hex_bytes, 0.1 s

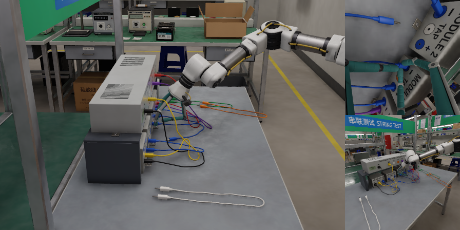R -68 640 1400, -56 83 3, -82 -57 5, 11, tips 0 -16 168, 10 -2 196, -9 -2 196. Base. Camera 1460, 0 40 92, 100 0 0

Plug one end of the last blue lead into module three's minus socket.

800800800800800800E1F800800800800800800800800800800800800
